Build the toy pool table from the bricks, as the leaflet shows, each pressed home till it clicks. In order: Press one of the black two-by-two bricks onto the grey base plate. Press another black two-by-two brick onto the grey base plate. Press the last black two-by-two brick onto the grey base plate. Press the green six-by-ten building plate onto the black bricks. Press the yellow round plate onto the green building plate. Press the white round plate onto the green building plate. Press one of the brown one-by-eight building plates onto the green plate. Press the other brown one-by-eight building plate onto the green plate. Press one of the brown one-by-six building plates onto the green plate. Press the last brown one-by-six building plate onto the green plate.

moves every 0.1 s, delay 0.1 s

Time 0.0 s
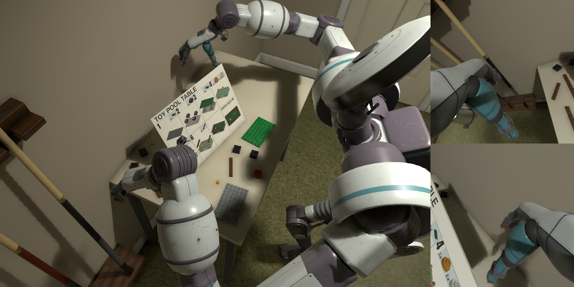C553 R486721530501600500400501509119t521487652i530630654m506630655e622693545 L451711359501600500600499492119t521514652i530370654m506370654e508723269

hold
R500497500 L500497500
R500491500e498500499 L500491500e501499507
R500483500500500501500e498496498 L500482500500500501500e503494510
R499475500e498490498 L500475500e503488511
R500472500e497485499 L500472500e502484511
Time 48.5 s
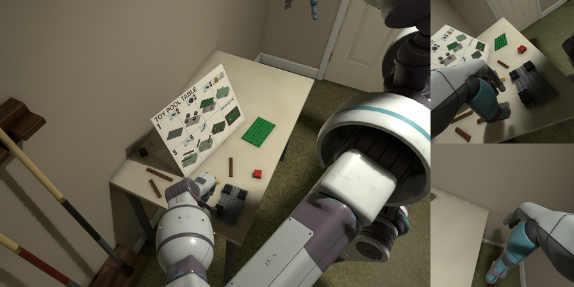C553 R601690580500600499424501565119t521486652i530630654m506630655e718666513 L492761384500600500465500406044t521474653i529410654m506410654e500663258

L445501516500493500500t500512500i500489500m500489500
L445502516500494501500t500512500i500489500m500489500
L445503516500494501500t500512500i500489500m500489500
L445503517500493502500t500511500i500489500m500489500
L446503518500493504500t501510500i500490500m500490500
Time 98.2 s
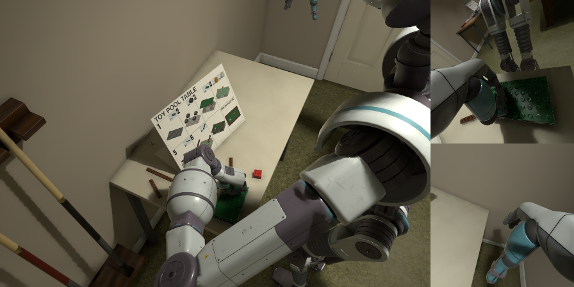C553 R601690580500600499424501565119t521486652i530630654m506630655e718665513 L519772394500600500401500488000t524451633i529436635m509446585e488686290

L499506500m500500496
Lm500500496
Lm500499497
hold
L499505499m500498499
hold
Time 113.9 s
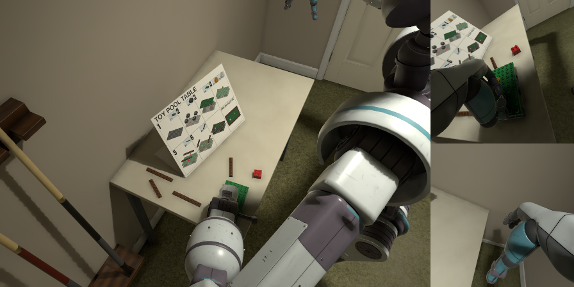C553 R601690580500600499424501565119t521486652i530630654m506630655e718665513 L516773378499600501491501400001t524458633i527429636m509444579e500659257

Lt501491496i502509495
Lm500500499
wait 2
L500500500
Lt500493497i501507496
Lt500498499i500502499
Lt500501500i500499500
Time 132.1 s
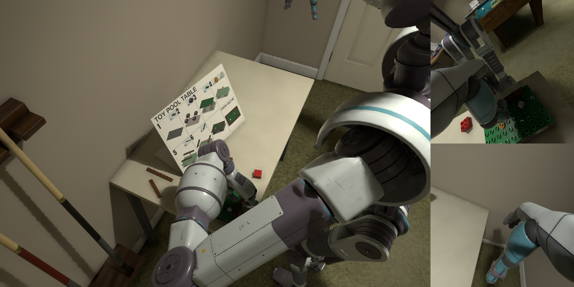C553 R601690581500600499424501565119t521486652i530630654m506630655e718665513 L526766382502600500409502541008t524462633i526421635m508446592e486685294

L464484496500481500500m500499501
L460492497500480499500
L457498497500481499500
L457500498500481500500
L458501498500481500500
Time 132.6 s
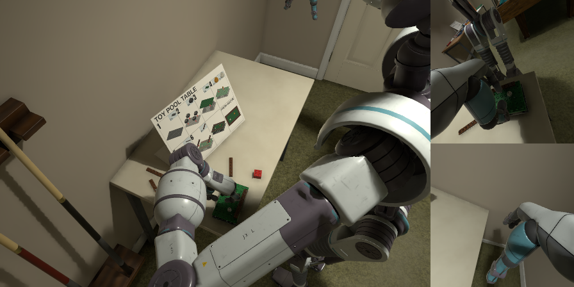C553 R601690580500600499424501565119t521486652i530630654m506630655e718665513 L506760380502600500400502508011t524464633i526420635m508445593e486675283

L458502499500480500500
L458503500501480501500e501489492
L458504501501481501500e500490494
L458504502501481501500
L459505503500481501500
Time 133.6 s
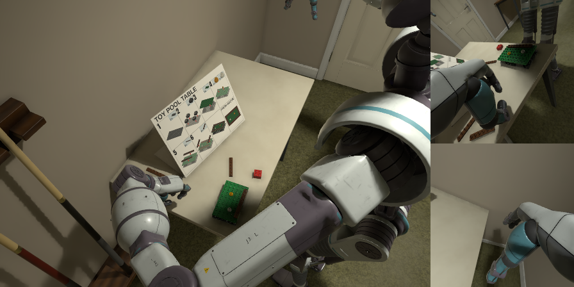C553 R601690580500600499424501565119t521486652i530630654m506630655e718665513 L463764382502600500419502441011t524464633i526420635m508445593e487671279

L461507512500481501500e496505510
L462508515500481501500e495506513
L464509519500481501500
L470510526500482501500
L478512534500484501500
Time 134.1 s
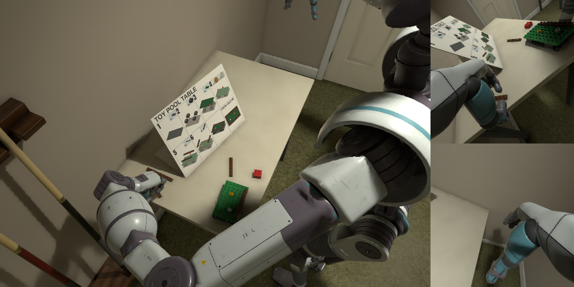C553 R601690580500600499424501565119t521486652i530630654m506630655e718665513 L443768390502600500444501417011t524464633i526420635m508445593e485674285

L490513544500490502500
L501513551e493516534
L510511548
L513508540
L514506529
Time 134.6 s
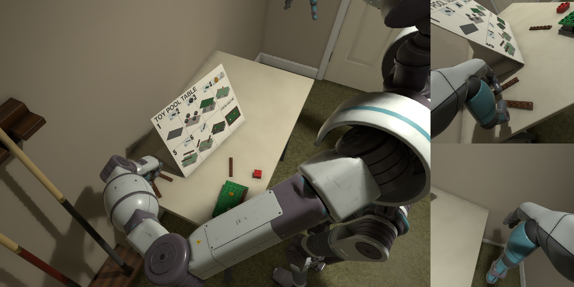C553 R601690581501600499424501565119t521486652i530630654m506630655e718665513 L440774412501600500455500411011t524464633i526420635m508445593e481683301

L511504521
L507503511
hold
hold
L500500500
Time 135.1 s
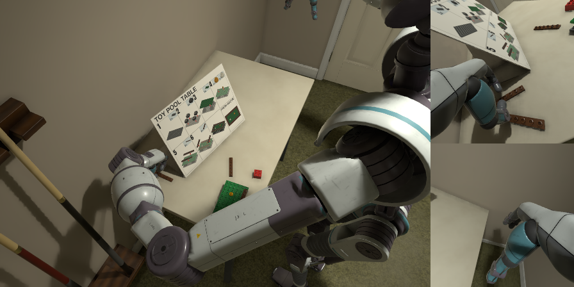C553 R601690580500600499424501565119t521486652i530630654m506630655e718665513 L444776419500600500454500411011t524464633i526420635m508445593e481686307

hold
L501502501500499500500
L502503502
L502504502
L502504502
L502504502
L502504502
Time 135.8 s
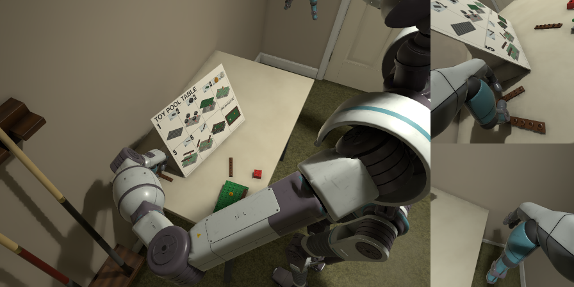C553 R601690580500600499424501565119t521486652i530630654m506630655e718665513 L445778420500600500455500411011t524464633i526420635m508445593e481687307

L502504502500499500500
L502504502
L501504501
L500504500
L500505500
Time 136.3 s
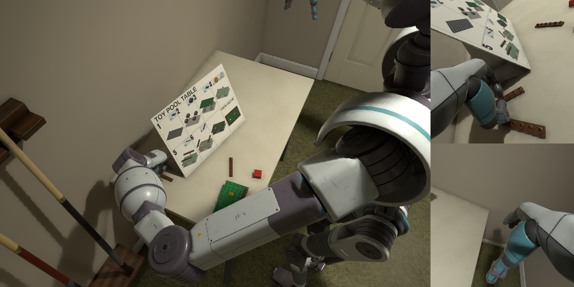C553 R601690580500600499424501565119t521486652i530630654m506630655e718665513 L445780421500600500456500410011t524464633i526420635m508445593e482688308

L500504500
L500504500
L500504500
L500505500
L500505500
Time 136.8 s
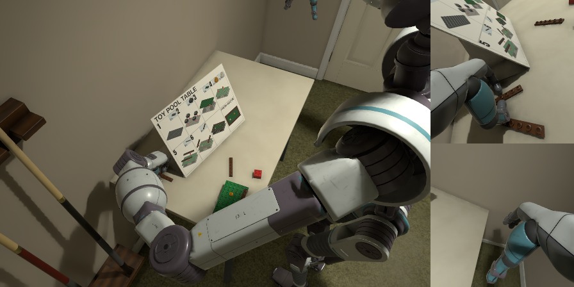C553 R601690580500600499424501565119t521486652i530630654m506630655e718665513 L445782421500600500456500410011t524464633i526420635m508445593e482689309

L500500500
hold
hold
hold
hold
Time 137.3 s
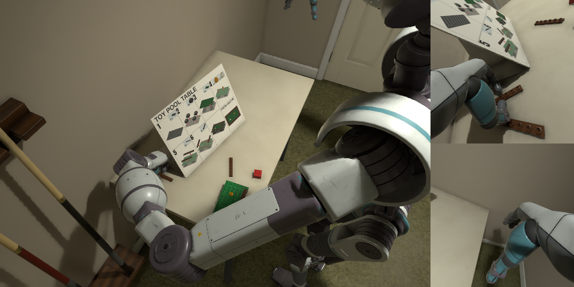C553 R601690580500600499424501565119t521486652i530630654m506630655e718665513 L445782421500600500456500410011t524464633i526420635m508445593e482689309

hold
L500497499
L499494498t499498500i500502500
L499494498t500495500i501505500
hold
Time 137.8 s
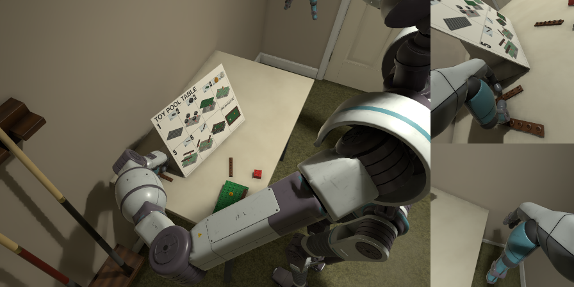C553 R601690581500600499424501565119t521486652i530630654m506630655e718665513 L445780420500600500456500410010t524463633i526421635m508445593e482689308

Li500505500
Lt500498500i500505500
Li501505500
Lt500498500i501505500
Lt500497500i501505500
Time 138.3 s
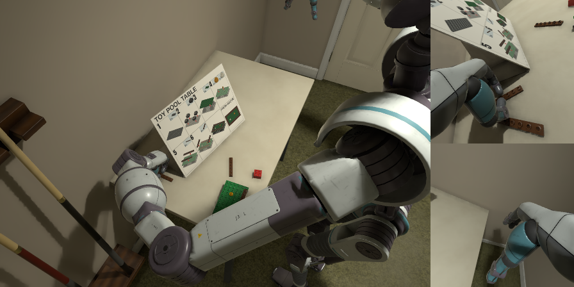C553 R601690581500600499424501565119t521486652i530630654m506630655e718665513 L445780420500600500456500410001t524458633i527429636m508445593e482688308

Lt500496500i500505500
Lt500496500i500504500
Lt500496500
Lt500496500
Lt500496500
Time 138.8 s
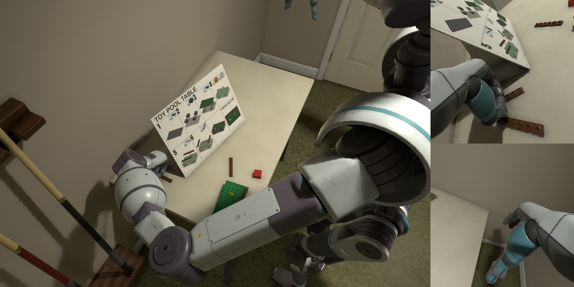C553 R601690580500600499424501565119t521486652i530630654m506630655e718665513 L445780420500600500456500410000t524453633i528434636m508445593e482688308

Lt500499500
Lt500498499i500503499m500500499
Lt501497498i501504498m500500498
Lt500500498i500501498
Lt500505500i499493499m500501500
Lt500509500i499488500m500500501
hold
Lm500500501
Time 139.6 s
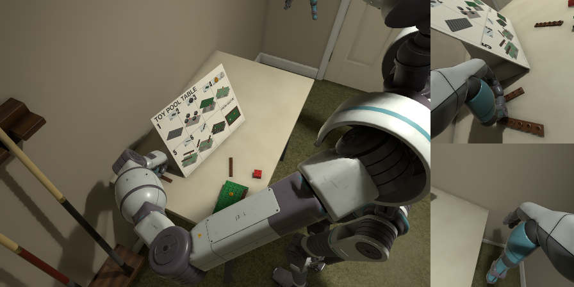C553 R601690580500600499424501565119t521486652i530630654m506630655e718665513 L445780420500600500456500410000t524455633i527429635m508446592e482688308

Li499498500
hold
hold
L500501500
Lt500497500i500502500
Lt500494500i501505500
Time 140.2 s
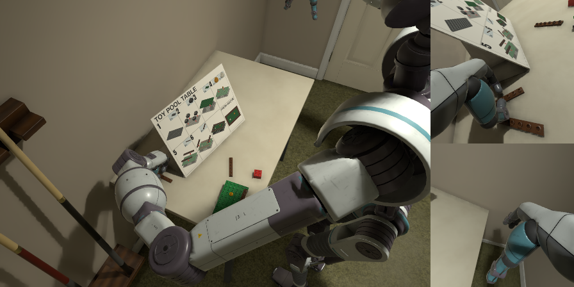C553 R601690580500600499424501565119t521486652i530630654m506630655e718665513 L445780420500600500456500410006t524460633i526423635m508446593e482689308

hold
Li501505500
Lt500498500i500505500
Lt500498500i500505500
Lt500497500i500505500
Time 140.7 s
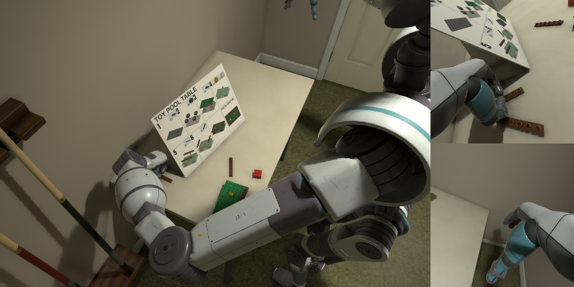C553 R601690580500600499424501565119t521486652i530630654m506630655e718665513 L445780420500600500456500410000t524454633i527430635m508446593e482689308

Lt500497500i501504500
Lt500496500
Lt500496500i500501500
Lt500500499i500502499
Lt500498499i500505498m500500497
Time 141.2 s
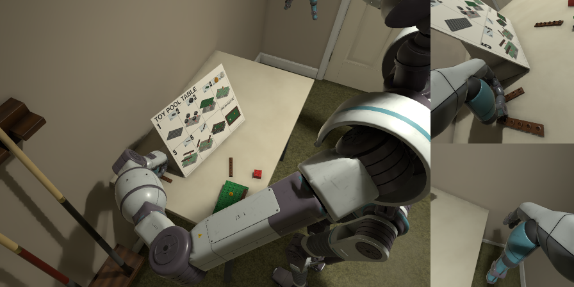C553 R601690580500600499424501565119t521486652i530630654m506630655e718665513 L445780420500600500456500410000t524451633i528434636m508446593e482689308

Lt501497498i501505497m500500496
hold
Li501503498m500500496
Lt500498499i500502499m500500498
Lt500502500i499497500m500500501
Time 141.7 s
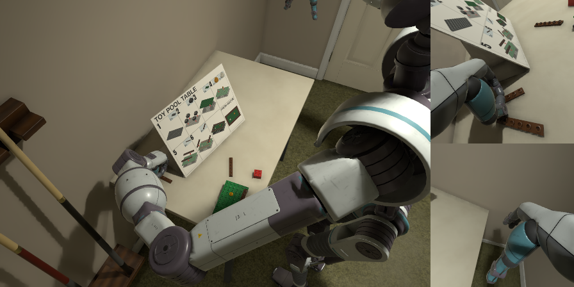C553 R601690580500600499424501565119t521486652i530630654m506630655e718665513 L445780420500600500456500410000t524451633i528435635m508446588e482689308

Lt500508501i499490500m500500503
Lt500509500i499488500
Lt500508501m500500503
Lt500505500m500500503
Lt500502500
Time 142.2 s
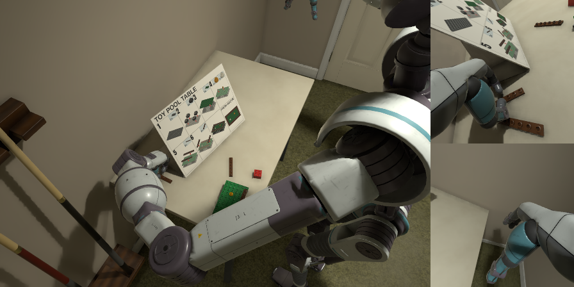C553 R601690580500600499424501565119t521486652i530630654m506630655e718665513 L445780420500600500456500410005t524460633i527423635m508446591e482689308

hold
L499501500500501500500
L499502498500504500500
L498502498500505500500t500496500i500503500
Lt500494500i500505500
hold
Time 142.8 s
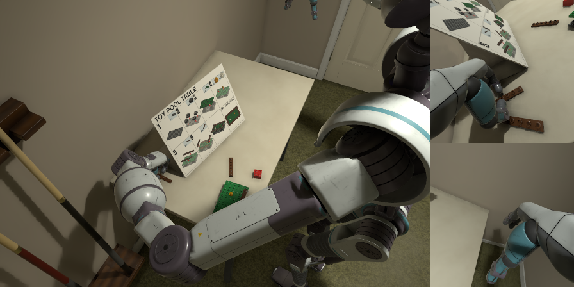C553 R601690580500600499424501565119t521486652i530630654m506630655e718665513 L445781420500600500452500412006t524461633i527423635m508446593e482689309

Lt500496500i500505500
Li501505500
Lt500497500i501505500
Lt500501500i500502500
Lt500498499i500503499m500500499
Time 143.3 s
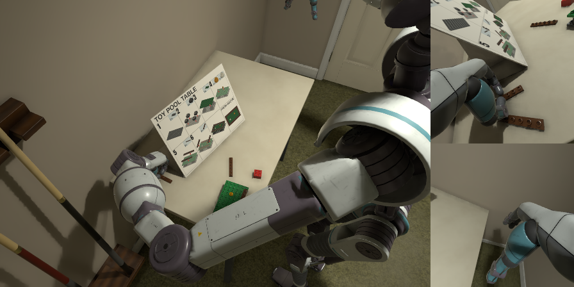C553 R601690580500600499424501565119t521486652i530630654m506630655e718665513 L445781420500600500452500412000t524455633i527431636m508446593e482689309

Lt501495497i501505497m500500496
Lt501492496i501508496
Lm500500496
Lt501491496i502508496m500500496
Lm500500496
Lm500500496
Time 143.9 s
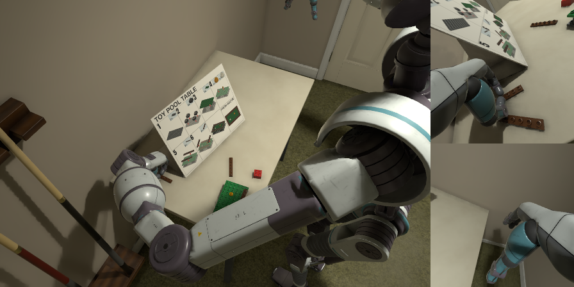C553 R601690580500600499424501565119t521486652i530630654m506630655e718665513 L445781420500600500452500412000t524455633i527432636m509446588e482689309

Lm500500496
L500499499
L500495499m500500496
L499492498
L498490497
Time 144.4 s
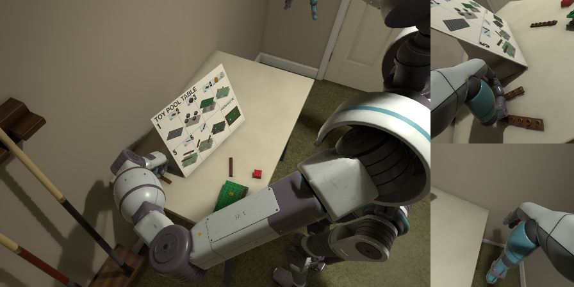C553 R601690580500600499424501565119t521486652i530630654m506630655e718665513 L445780420500600500452500412000t524454633i528431636m509446582e482689309

L496490492m500499498
L492488486
L488487476500501499500
L485487466500504499500
L485488460500508500500e499485482
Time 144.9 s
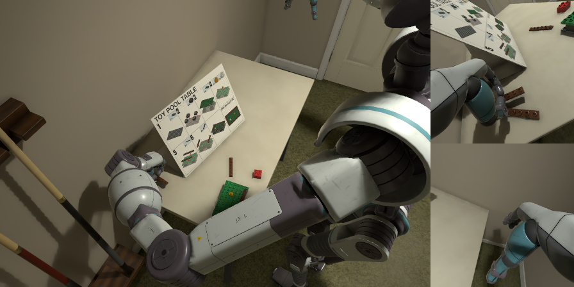C553 R601690581500600499424501565119t521486652i530630654m506630655e718665513 L442774414500600500451500413000t524454633i528431636m509445579e482685304

L491489462500514500500
L501489466499518500500
L512490470499519499500
L521490475499519499500
L528492479499519500500
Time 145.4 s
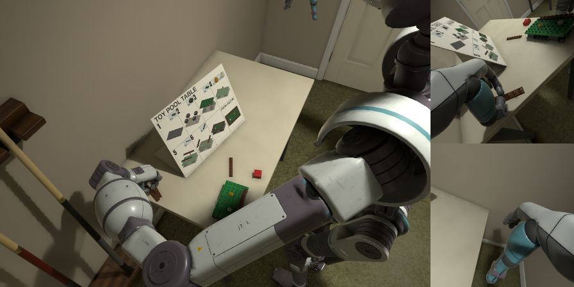C553 R601690580500600499424501565119t521486652i530630654m506630655e718665513 L440768395500600501431500427000t524454633i528431636m509445579e482679295

L532493484499520500500
L534494487499520499500
L536494491499519499500e499493494
L536495493499519499500
L536495495499519499500
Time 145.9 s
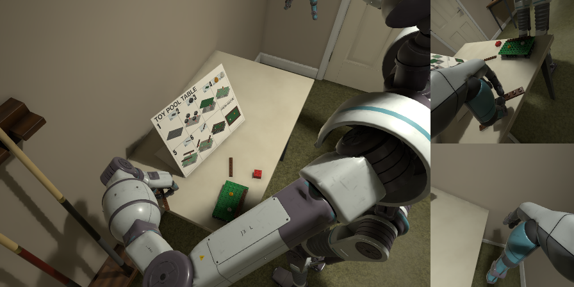C553 R601690580500600499424501565119t521486652i530630654m506630655e718665513 L456764387499600500411500455000t524454633i528431636m509445579e483675289

L537496497500519499500
L538497499499519499500
L538499500499520499500
L538499503499520499500
L538499505500519499500
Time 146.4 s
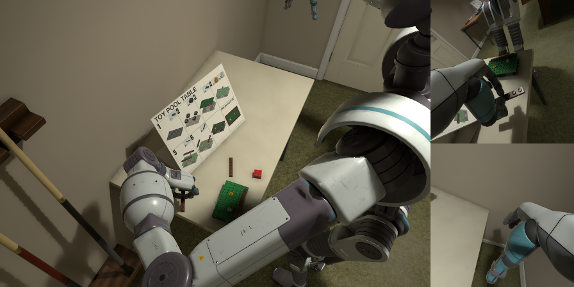C553 R601690580500600499424501565119t521486652i530630654m506630655e718665513 L475762385500600500401500488000t524454633i528431636m509445579e483675288

L538500506500519500500
L537501505499519500500
L537501506499519499500t503492496e497508516
L537502506499519499500
L535505505500515500500
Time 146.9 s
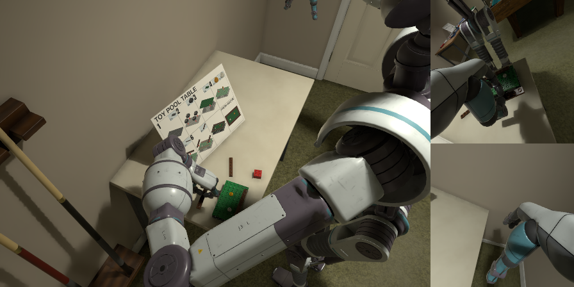C553 R601690580501600499424501565119t521486652i530630654m506630655e718665513 L495762387500600500403500523000t524454633i528432636m509445579e483679294

L532512504500508500500
L525515502
L515517501
L506514500
L502508500
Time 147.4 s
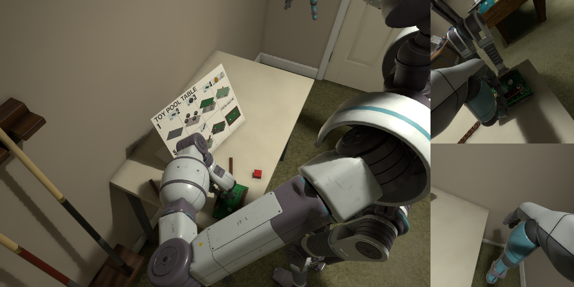C553 R601690580500600499424501565119t521486652i530630654m506630655e718665513 L509768389500600500407500536000t525455633i528432636m509445579e483685298

hold
hold
hold
L500502501500504499500
L500504501499507499500
L500505501499506499500
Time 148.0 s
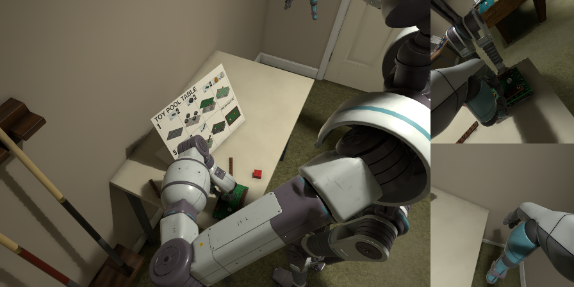C553 R601690580500600499424501565119t521486652i530630654m506630655e718665513 L509770389501600500407501538000t525455633i528432636m509445579e484686299

L500504501
L500503500
L500503500
L500500500
L500499500
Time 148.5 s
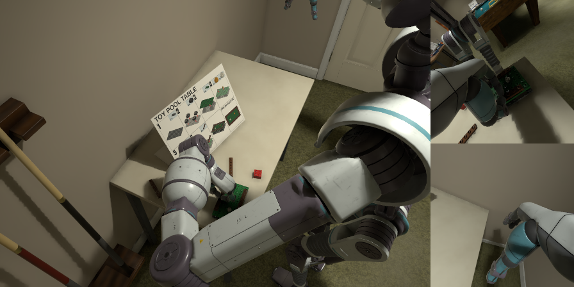C553 R601690580500600499424501565119t521486652i530630654m506630655e718665513 L509772390502600499410502543000t525455633i528432636m509445579e484687301

hold
hold
hold
hold
L500501500
L500504500
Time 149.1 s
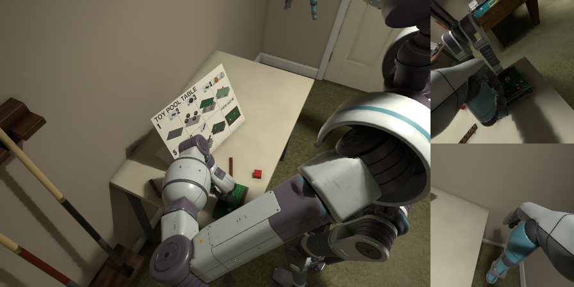C553 R601690580500600499424501565119t521486652i530630654m506630655e718665513 L509772390502600499410502543000t525455633i528432636m509445579e484687301

L500506500
L500508500
L500510500
L500511500
L500510500t500491496
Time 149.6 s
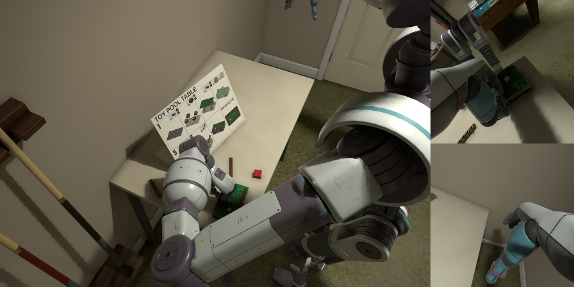C553 R601690580500600499424501565119t521486652i530630654m506630655e718665513 L509773390501600499410502543000t525455633i528432634m509445579e484688302

L500510500
L500510500
L500511500
hold
L500511500
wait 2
L499500500
L499499500t500493498i500506498
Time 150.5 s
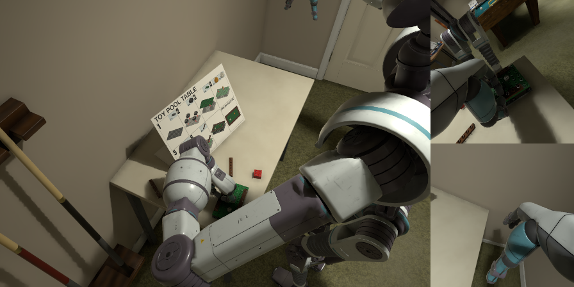C553 R601690580500600499424501565119t521486652i530630654m506630655e718665513 L509774390501600499410502543000t525456632i529432633m509445579e484688302

L499500500t500498499i500502499
L500500500t500501499i500500499
Li501499499
Lt501502499
Li500498500
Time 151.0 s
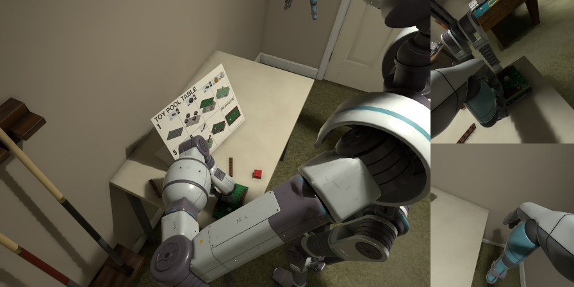C553 R601690580500600499424501565119t521486652i530630654m506630655e718665513 L509773390501600499410502543000t525456632i528432634m509445579e484688301

Lt500504500i499495500m500501503
Lt499503501i498494501m500500507
Lt499502501m500499509
Li499497501m500500508
Lm500500507
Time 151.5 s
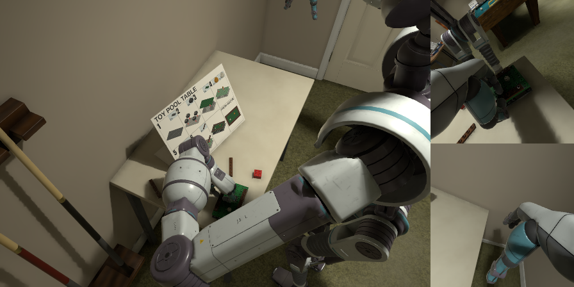C553 R601690580500600499424501565119t521486652i530630654m506630655e718665513 L509773390501600499410502543005t524460633i527425635m509445586e484688301

Lm500501505
hold
hold
L501491502t500503500i499496500m500500501
L503482508501499500500t500504500
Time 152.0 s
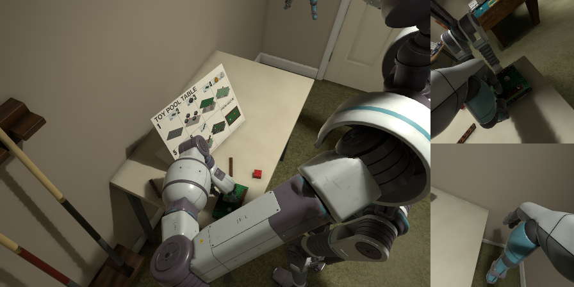C553 R601690580500600499424501565119t521486652i530630654m506630655e718665513 L509773390502600499410502543005t524460633i527424635m509446592e484688301

L506482523501494501500
L511490537500489500500
L514495547500487500500
L514498549500486500500
L513501548500486500500e501514532
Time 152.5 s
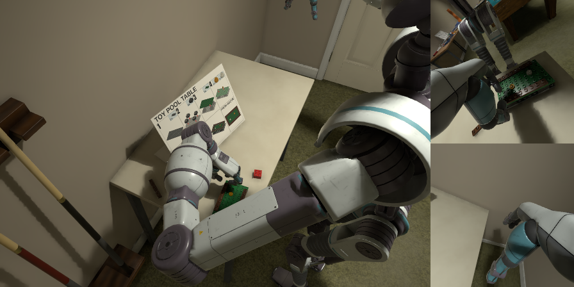C553 R601690580501600499424501565119t521486652i530630654m506630655e718665513 L514766406501600500404501529010t524464633i526420635m509446593e483691309

L513503547501486500500
L512508545501486500500
L512515540501486500500
L508521525501491501500
L503523510502496501500
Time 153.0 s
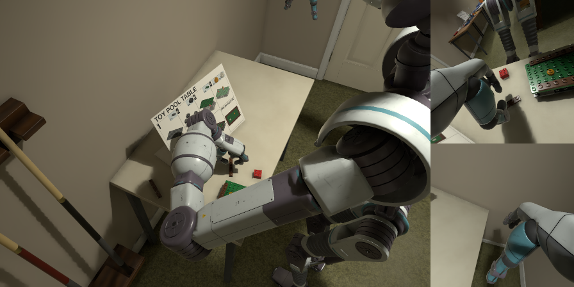C553 R601690581501600499424501565119t521486652i530630654m506630655e718665513 L520771429501600499400501504010t524464633i526420635m509446593e485700326

L500517500
hold
hold
hold
hold
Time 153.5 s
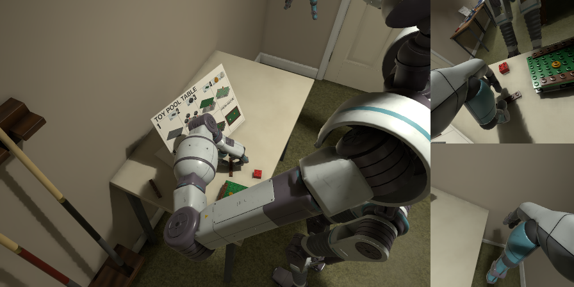C553 R601690580500600499424501565119t521486652i530630654m506630655e718665513 L520776430500600501400500502010t524464633i526420635m509446593e487702327

L499502500
L499504499
L500506499
L500505499
L500505499
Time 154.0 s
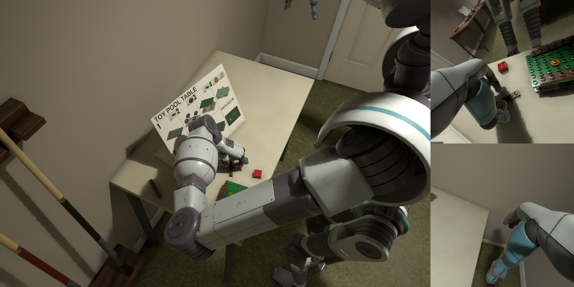C553 R601690580500600499424501565119t521486652i530630654m506630655e718665513 L520778430500600501400500503010t524464633i526420635m509446593e488703327

L500505499
L500505499
L500505499
L500505500
L501505500
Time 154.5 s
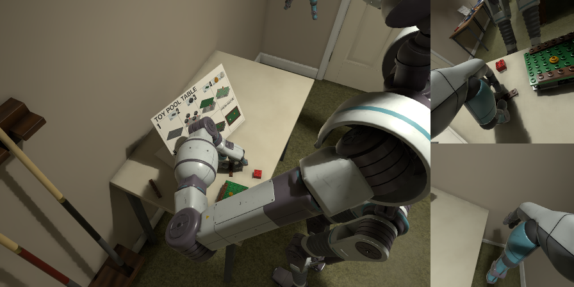C553 R601690580500600499424501565119t521486652i530630654m506630655e718665513 L520780429500600501400500502010t524464633i526420635m509446593e488704327

L501504500
L500505500499500500500
L500505500
L500505500
L500504499
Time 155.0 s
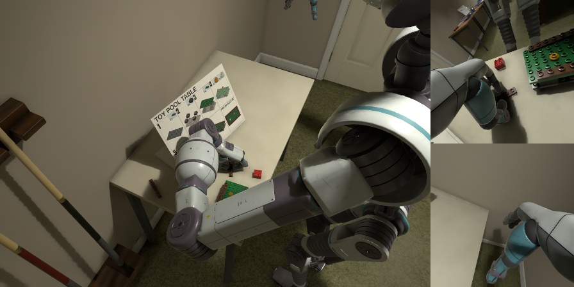C553 R601690580500600499424501565119t521486652i530630654m506630655e718665513 L520783429500600500400500502010t524464633i526420635m509446593e489705328

L500500500i500499501
hold
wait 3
Li499499501
L499500499
L499497499
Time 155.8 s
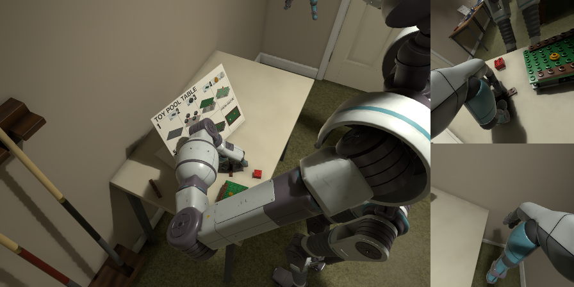C553 R601690580500600499424501565119t521486652i530630654m506630655e718665513 L520783429500600500400500502011t524464633i526420635m509446593e489705328

L500494499
hold
hold
Li500500499
Lt500497500i501504499
